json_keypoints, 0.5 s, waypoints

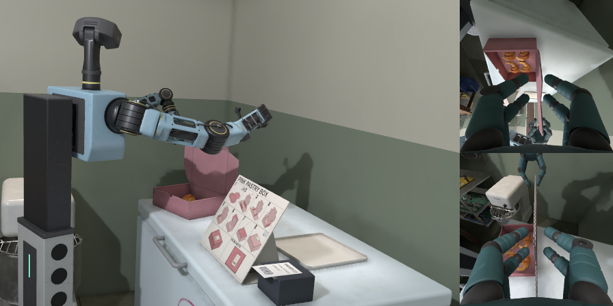R 613 -111 309, 0 84 -55, 100 -2 -3, 23, tips 19 -19 131, 19 19 131, -19 20 131, -19 -19 131. L 607 182 264, 1 -57 -82, 100 -3 4, 23, tips 19 20 131, 19 -19 131, -19 -19 131, -19 19 131. Base. Camera -828 -1597 612, 69 70 -17, 72 -69 6
{"right": {"points": [612.8, -211.8, 374.6, 591.8, -110.9, 309.5, 634.5, -111.9, 308.2], "thumb": [18.6, -19.5, 131.3], "index": [18.6, 19.4, 131.0], "middle": [-18.6, 19.5, 131.0], "ring": [-18.6, -19.4, 131.2]}, "left": {"points": [605.2, 250.3, 362.1, 628.0, 181.1, 264.4, 585.3, 182.4, 262.8], "thumb": [18.6, 19.5, 130.9], "index": [18.6, -19.5, 131.3], "middle": [-18.6, -19.4, 131.3], "ring": [-18.6, 19.5, 131.3]}, "base": [0.0, 0.0, 0.000]}

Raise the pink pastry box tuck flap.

{"right": {"points": [612.5, -198.8, 368.1, 591.9, -97.8, 303.0, 634.5, -99.1, 301.4], "thumb": [18.6, -19.0, 130.9], "index": [18.6, 19.8, 131.1], "middle": [-18.6, 19.8, 131.1], "ring": [-18.6, -19.8, 131.2]}, "left": {"points": [605.0, 250.3, 362.1, 628.1, 181.1, 264.4, 584.9, 182.4, 262.8], "thumb": [18.6, 19.9, 130.9], "index": [18.6, -19.9, 131.0], "middle": [-18.6, -19.8, 130.9], "ring": [-18.6, 19.9, 131.0]}, "base": [-0.1, -0.1, 0.000]}
